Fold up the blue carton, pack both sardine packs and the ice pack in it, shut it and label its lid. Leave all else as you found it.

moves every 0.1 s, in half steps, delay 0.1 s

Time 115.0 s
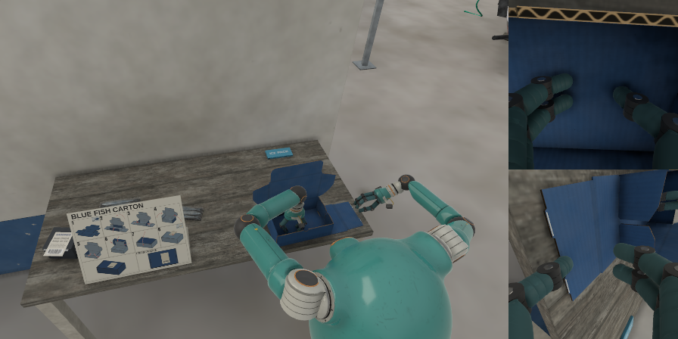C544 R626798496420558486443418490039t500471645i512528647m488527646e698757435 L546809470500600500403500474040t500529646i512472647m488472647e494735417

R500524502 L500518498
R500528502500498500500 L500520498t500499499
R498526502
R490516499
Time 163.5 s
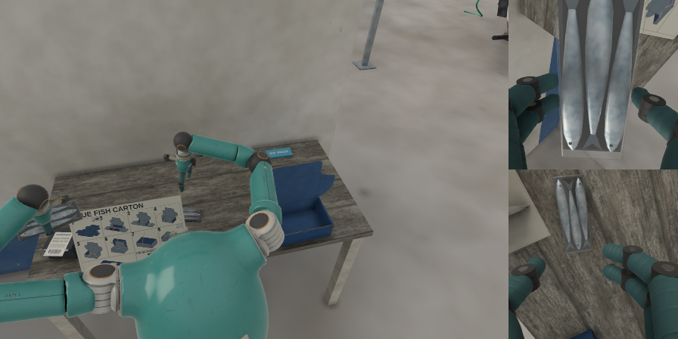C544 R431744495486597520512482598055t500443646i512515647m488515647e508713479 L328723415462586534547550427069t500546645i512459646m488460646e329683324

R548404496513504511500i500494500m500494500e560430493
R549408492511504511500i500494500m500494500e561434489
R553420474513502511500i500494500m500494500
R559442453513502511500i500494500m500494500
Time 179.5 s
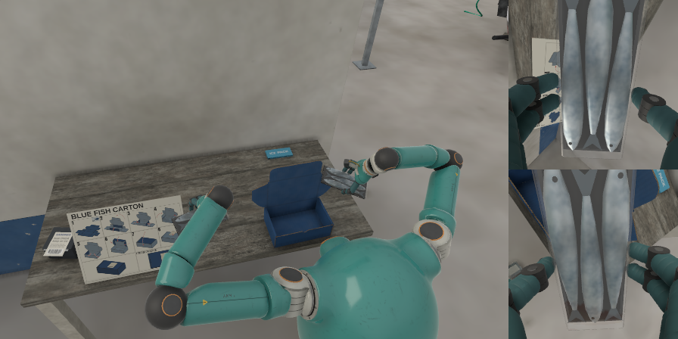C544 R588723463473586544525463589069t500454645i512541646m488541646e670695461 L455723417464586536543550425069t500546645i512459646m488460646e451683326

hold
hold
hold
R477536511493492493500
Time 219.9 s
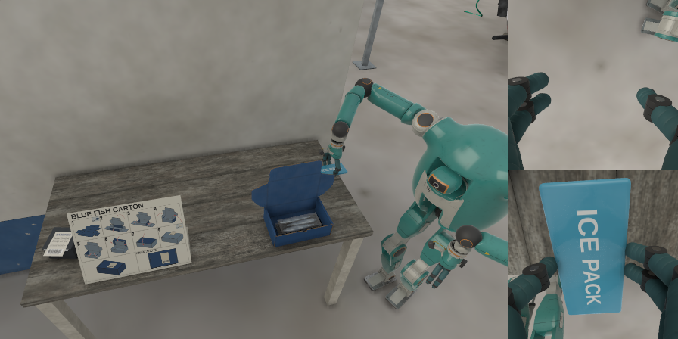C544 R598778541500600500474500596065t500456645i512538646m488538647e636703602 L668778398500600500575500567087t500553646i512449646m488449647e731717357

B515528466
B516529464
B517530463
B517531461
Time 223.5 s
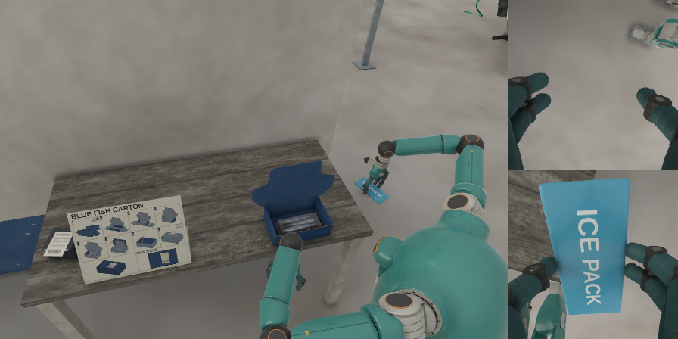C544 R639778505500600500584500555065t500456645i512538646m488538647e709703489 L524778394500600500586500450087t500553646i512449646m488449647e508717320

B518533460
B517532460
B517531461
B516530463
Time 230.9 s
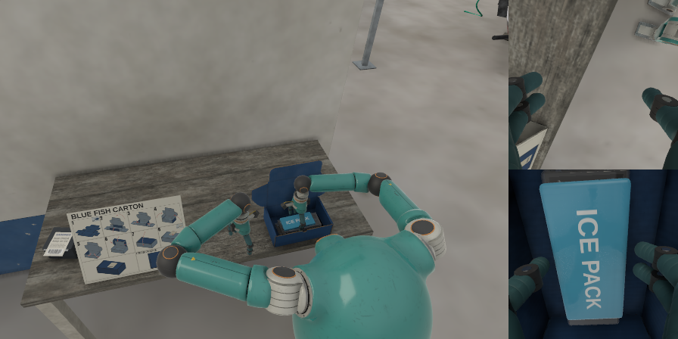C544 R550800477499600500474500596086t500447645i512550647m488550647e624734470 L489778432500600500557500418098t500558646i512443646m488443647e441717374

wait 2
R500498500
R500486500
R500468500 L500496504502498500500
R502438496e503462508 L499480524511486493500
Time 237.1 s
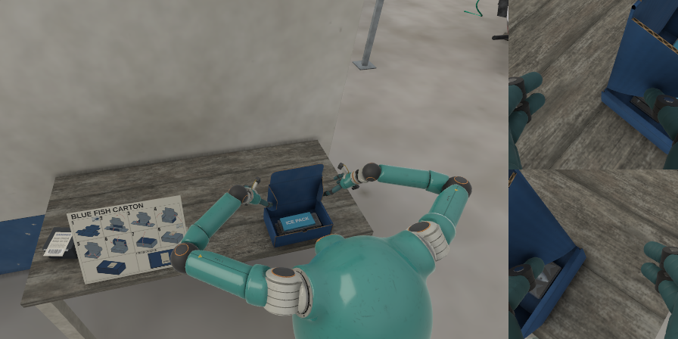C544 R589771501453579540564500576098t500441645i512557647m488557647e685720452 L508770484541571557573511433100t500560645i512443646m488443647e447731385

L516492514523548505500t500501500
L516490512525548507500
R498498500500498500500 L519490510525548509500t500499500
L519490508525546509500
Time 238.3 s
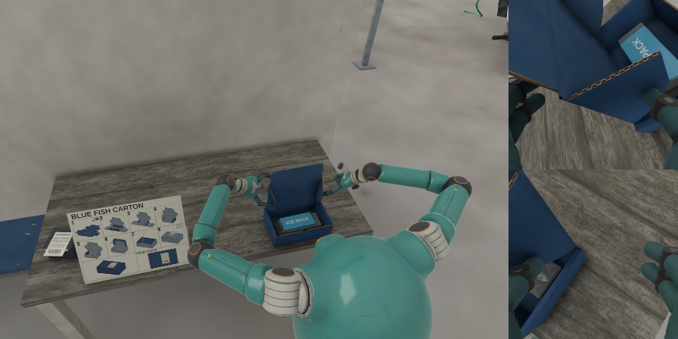C544 R589771501453579539564500577099t500441645i512557647m488557647e685719452 L521761484582550529481570431099t500559645i512443646m488443647e458744395

R501506494 L511498475537520504500t500499501
R504512485 L508506469533506508500
R504516483 L510510467531500508500
R504518483 L510512467531500508500
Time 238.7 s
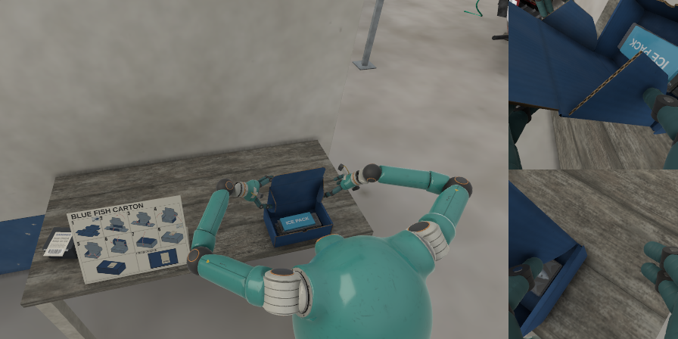C544 R589773499452579539564500577099t500441645i512557647m488557647e686720451 L523762478582546534472584453099t500559646i512443646m488443647e455748388

R504520483t500499500 L510516467531500508500
R504520483t500500501 L508518469531500506500t500498500
R504522485 L508520469531502506500
R505522487 L506522469531502508500
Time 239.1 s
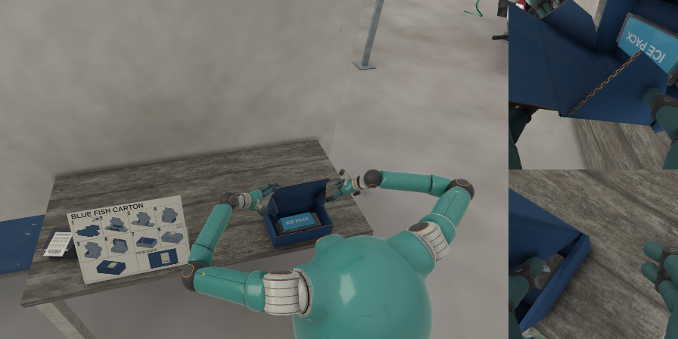C544 R590777495452579539564500577099t500441646i512557647m488557647e688722449 L525765472580541543467591474099t500558646i512442646m488443647e453754377

R507522489 L503524471531500508500
R509520493t500499499 L499524472531500508500i500501501
R516518496 L493526471531500508500i500502501
R518514502 L489526473531500508500
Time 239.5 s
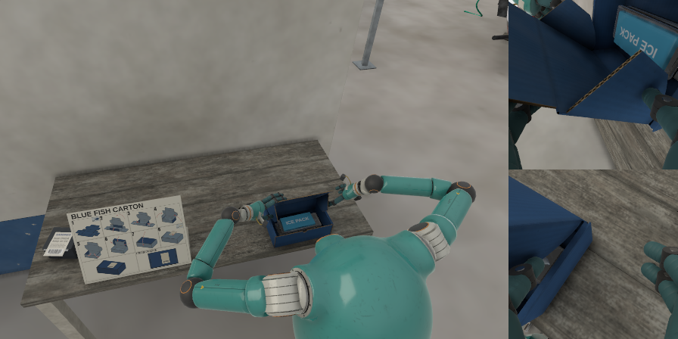C544 R592781494452579539564500577098t500442646i512557647m488557647e690723447 L525770466578536551462592492099t500558646i512440646m488443647e453760365

R521508506500502500500 L489528475531502506500
R521504508500504500500 L491528479529502507500t500501500i500504501
R515502504t500501500 L494516487519500504500
L497506494i500505500
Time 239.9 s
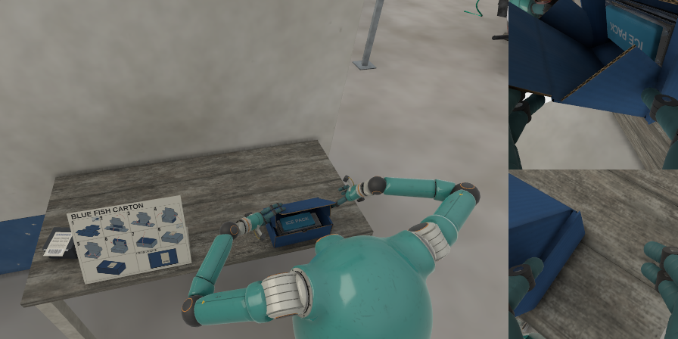C544 R596783495453579540565500576099t500441645i512557647m488557647e692721445 L523775462576529558458590512099t500558646i512440647m488443647e456766356

hold
hold
R499496506492490517500 L502502486492502515500i500504500
R497492512484482532500 L505504473481502528500
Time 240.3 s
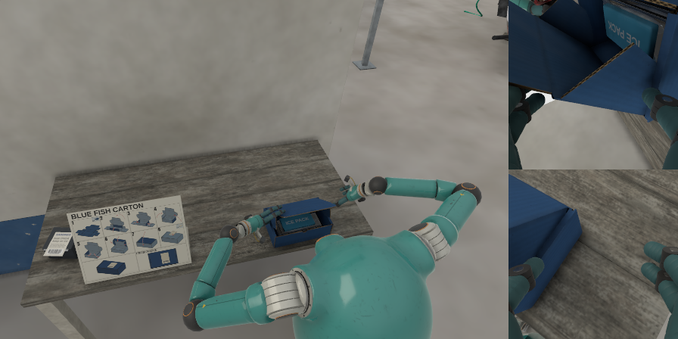C544 R596783495448578536562505578098t500441645i512557647m488557647e692720444 L523775460575532558454588511098t500558646i512442646m488443647e454764356

R498488516484482536500 L506504469479500529500
R496490517486484536500e509520487 L507506473481500526500e470446516
R496490517486484536500e504560485 L507506473481502526500
R494492515484480538500e498588484 L507506473479502531500
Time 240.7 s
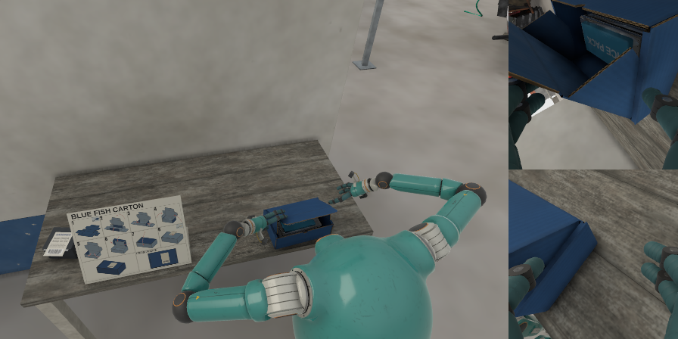C544 R595780498428566523550526582098t500442645i512557647m488557647e694725442 L523777455567553552438579500098t500558646i512444646m488443647e447752360

R489496513485478540500 L509510473478500533500
R486496514483480542500 L511510475478500533500i500500501
R484498514483480544500 L513510476478500533500
R479504513483480542500 L516510478476500533500i500499501
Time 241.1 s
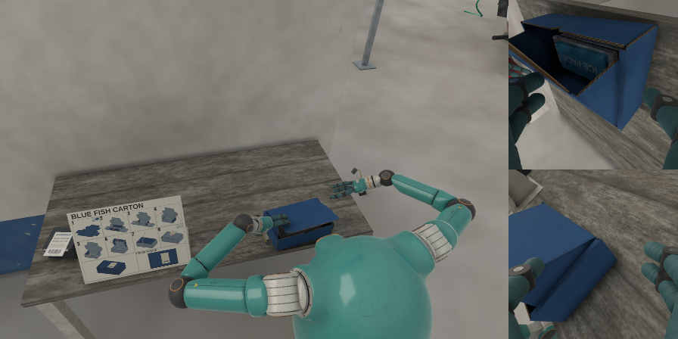C544 R592779502408539501522551583098t500442645i512557647m488557647e688745441 L525780448549578540419558487098t500559646i512444647m488443647e446745370

R475508511483478542500 L518512480476500533500i500499500
R471508509483478542500 L520514484478500533500
R460512505484480538500e406562525 L522516485478500533500
R447514498488482532500e400550524 L523516487476500533500
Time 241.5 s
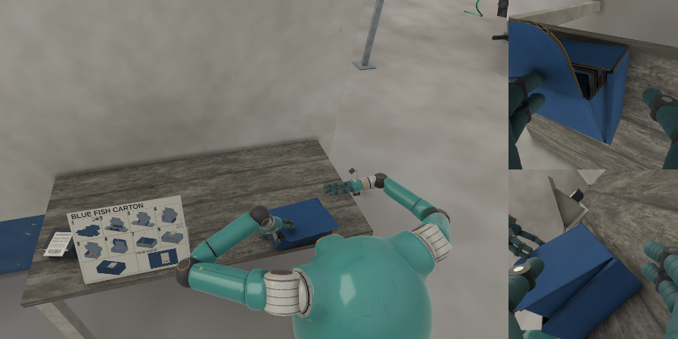C544 R585780503402508483492563577098t500442645i512557647m488557647e670761446 L529783444528593525408533479099t500559646i512443647m488443647e452743387

R434516488490482521500e408540519 L525518487476500533500
R425514479495488505500e435528510 L529518489476500533500
R437514477500494496500e466518500 L531524488479500529500
R468506484506498497500e490506497 L537526490488500521500
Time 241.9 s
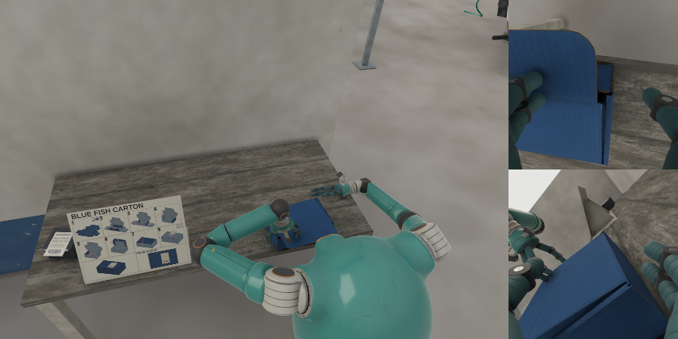C544 R572782500404499474479566573098t500442645i512557647m488557647e655767448 L533786441507599510404509475098t500559646i512443647m488443647e464741404

R491512489508500501500e500506496 L541532493495500513500i500499500
R499510492508500501500e503508494 L544528501499500506500
R497510492506500501500e503508494 L547534505m500495500
R497508494506500501500 L550538510m500490501
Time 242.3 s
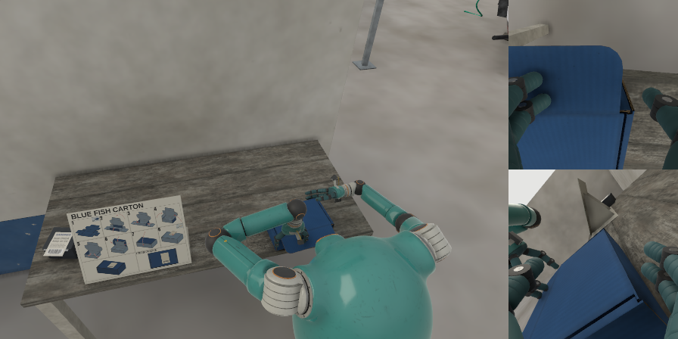C544 R570784497404500473479561576098t500442645i512557647m488557647e655769447 L541790440500600508403502475094t500558646i512443647m488452646e473744411

R500508496508500503500 L550536518498500504500m500486501
R500506496508500503500 L549522524501500506500m500486501
R497508490506500501500 L547510527505500505500m500490500
R496508486506500501500 L544502533508498503500
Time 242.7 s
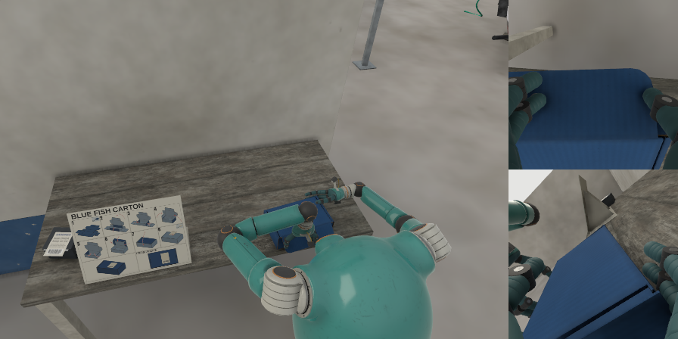C544 R569786497404500474478556580101t500442645i512557647m488561645e656770446 L553796444498600509403500476106t500564645i512442647m488441647e483747416

R496508484504498502500 L541496521504498500500t500493501m500495499
R494508487m500493502 L535490492489500495500t500488502m500495499e524484519
Rm500490503 L530486466477502493500t500481503i500503500m500504500e514476516
Rm500489503 L525482455471502491500t500475504i500508501m500510502e507482511
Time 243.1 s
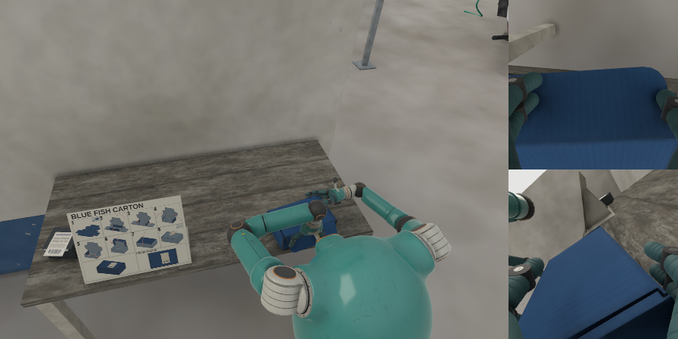C544 R570786496404502473478552582101t500442645i512557647m488562645e656770445 L559794441498600501403499474112t500568643i512443647m488436646e488744420

Rm500490503 L521476455466502488500t500470502i500514501m500518502e501478510
Rm500492502 L516464462464502486500t500468500i500518501m500520502e497476510
L511452475466502488500t500478499i500512500m500513501e497470510
L508444485466502488500t500514499i500488499m500492498e497460512
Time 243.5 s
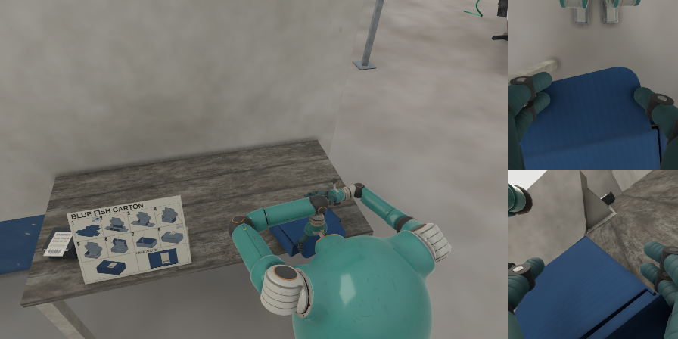C544 R569787495404501473477553582097t500442645i512557647m488555647e656770445 L562788432504598479403499475069t500542646i512457648m488454648e489739422

Rm500498501 L505448493471500489500t500525499m500486498e499466510
Rm500500501 L502472498t500524499
Rm500501500 Lt500507499m500494499
Rm500501500 Lt500499500
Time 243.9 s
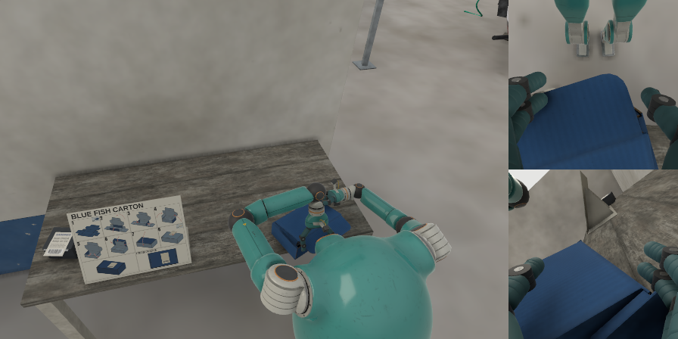C544 R569787495404500473477554581097t500442645i512557647m488554648e656770445 L563780430509593464403500475101t500562645i512444647m488443647e489735424

Rm500501499 Lt500497500
R500502498500496502500m500501499
R504504498504486504500m500501499
R506504497509480505500m500502499
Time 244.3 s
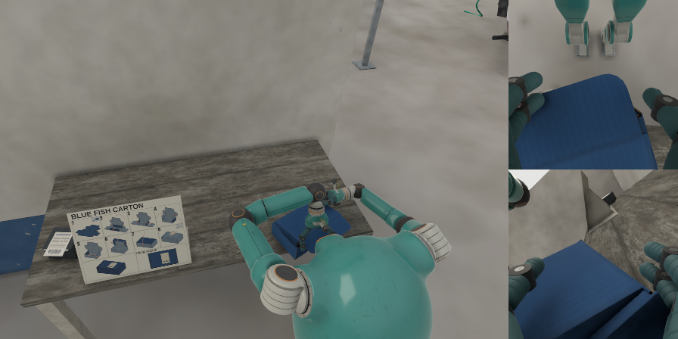C544 R569787494405500468473552581097t500442645i512557647m488556647e653770447 L563780430509593464403500475099t500559645i512443647m488442647e489735424

R506504499509478505500
R506504499509476505500 L502492498500498500500
R508502499509476505500m500501500 L507476493500494500500
R506502497508478503500 L513470488500490500500
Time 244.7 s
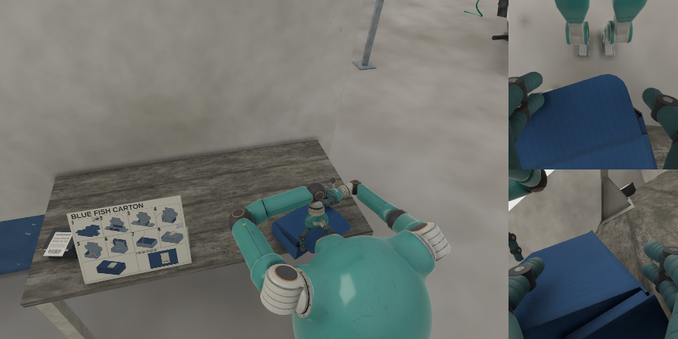C544 R571788494412499452457545578098t500442645i512557647m488557646e642764454 L564778430510593464404500473099t500559645i512443647m488442647e489734424

R506502497508482503500 L518480484500488500500
R504506498506484503500 L522492483500486500500
R504502498504486502500e415448534 L522498483500486500500
Re440460521 L528504485502484500500
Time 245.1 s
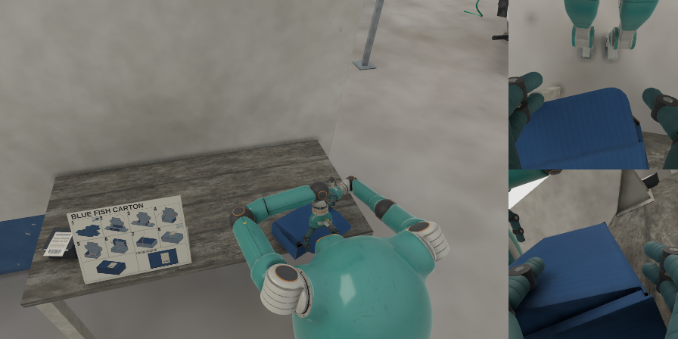C544 R572789493418499443447540575098t500442645i512557647m488558646e627755461 L568775427513593466406500465099t500559645i512443647m488442647e490733425

R502498498502498500500 L537508488504482502500
L543514493504482504500
L544518501506484503500
L538522512506490503500
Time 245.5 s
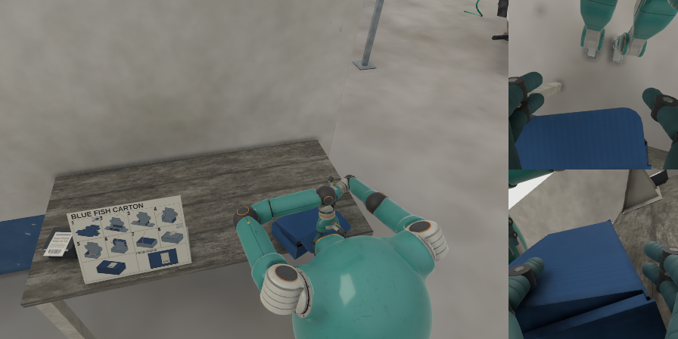C544 R573788493419500441446539574098t500442645i512557647m488558646e625753462 L576777425515594470412499453099t500559645i512443647m488442647e496735426

L533524520508494503500
L529524525508498503500
L525524527506500503500
L516516518504500502500
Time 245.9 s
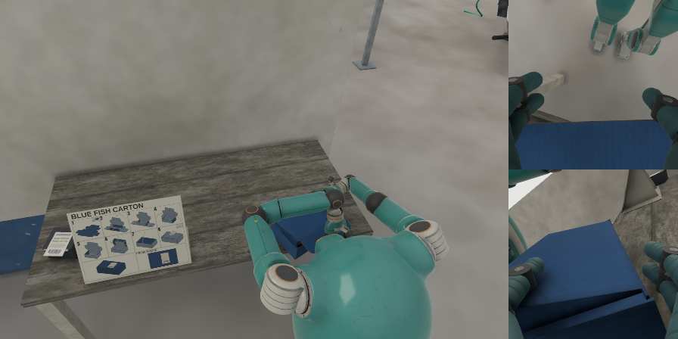C544 R573789493419500441446539574098t500442645i512557647m488558646e625753462 L583782429513596476413500450099t500559645i512443647m488442647e503735428

L505508507
hold
hold
L498512500
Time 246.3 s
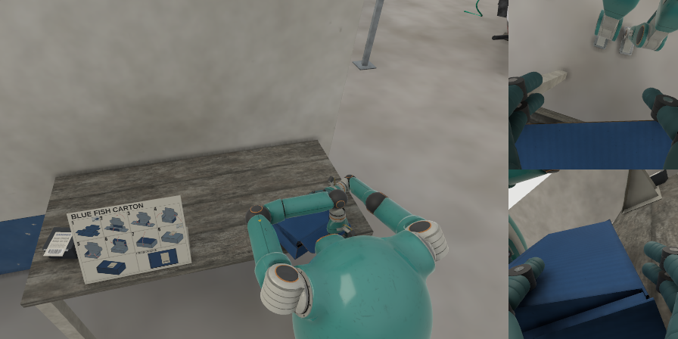C544 R572789493419500441446539574098t500442645i512557647m488558646e625753462 L584784431513597477414500450099t500559645i512443647m488442647e504735428

R500502500502500502500 L496522502
R500502498504500502500 L493522509
R500502500504500502500 L488514516500502500500
R499502506502506502500e527516493 L480508516500506500500
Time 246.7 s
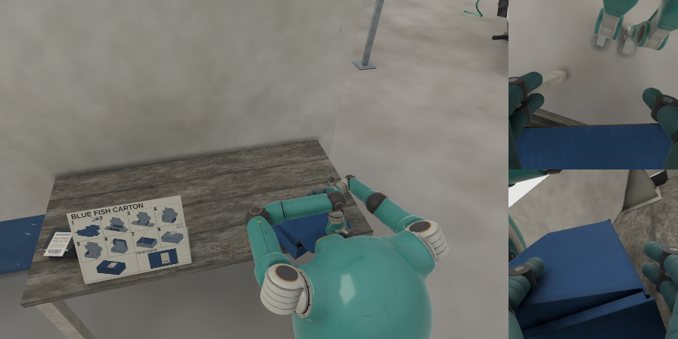C544 R572789493419500441445537575098t500442645i512557647m488558646e625754462 L583788433513597477413500450099t500559645i512443647m488442647e503737427

R499502510500512502500e547528484 L473502513500510500500
R499502512500514500500e548528484 L469500512500514500500m500501500
R498500514500514500500e539522485 L469500512500514500500
R498502514500514500500e533520488 L469502514500514500500
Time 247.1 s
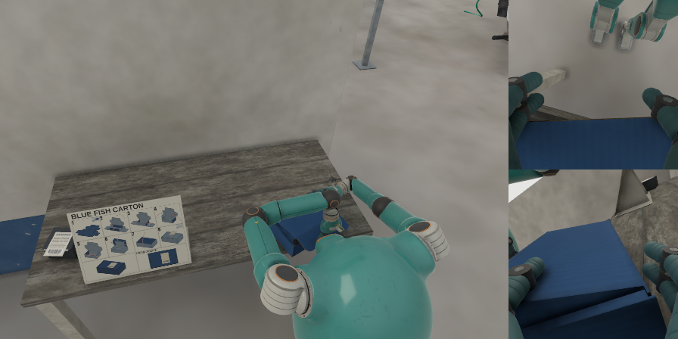C544 R572789495415500447451536579098t500442645i512557647m488558646e635759459 L578788435511596476410500457099t500559645i512443647m488442647e499736426

R500502514500514500500e531518486 L472500515500514500500
R502502514500514500500e529516487 L472498515500514500500
R502500514500514500500t500499500 L472500515500514502500
R500502514500514500500 L472500515500514502500
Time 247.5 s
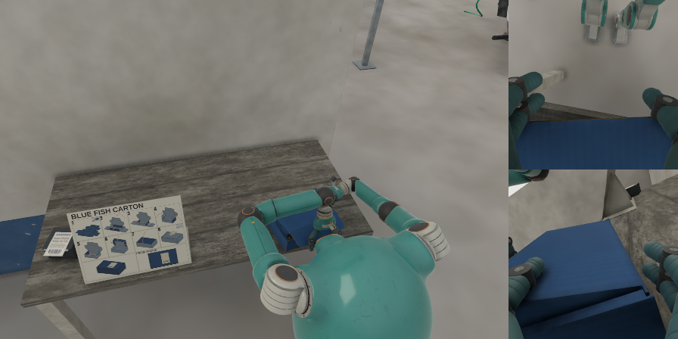C544 R572789498410500456460537584099t500442645i512557647m488558646e641762456 L571788438509596475406500466099t500559645i512443647m488443646e496735426

R500502514500514500500 L472500517500514500500
R502502514500514500500 L472500519500514500500
R504502514500514500500 L474500519500514500500
R501500512500514502500 L476500519502514500500
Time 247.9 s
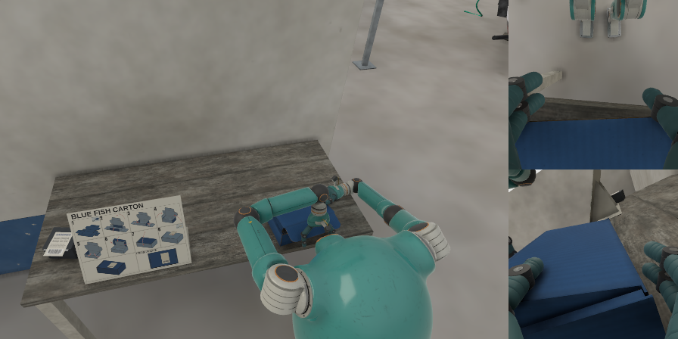C544 R572789502406501467470537588100t500441645i512557647m488558646e646765453 L565788442506596474403500478099t500559645i512443647m488443646e493734426

R501500512500512502500 L476500517500512500500
R501502508500508500500 L483500512500508500500
Rt500501501
hold
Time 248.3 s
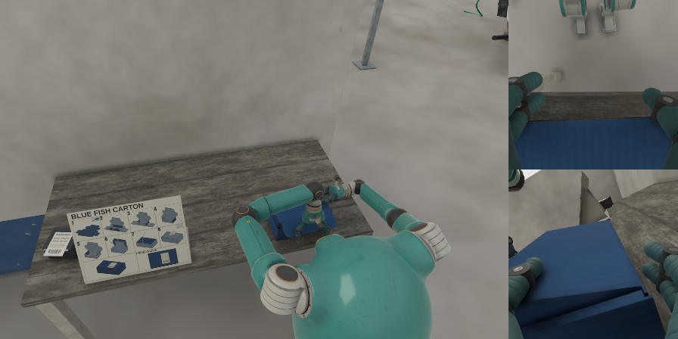C544 R572789504404500473475537589100t500441645i512557647m488558646e648766451 L561788444504597474401500484099t500559645i512443647m488443647e492733425

R500500500
Rt500501500 L502500500
R500500500500500500500 L509500493500494500500
R500500502498500500500 L516500486500488500500m500499501
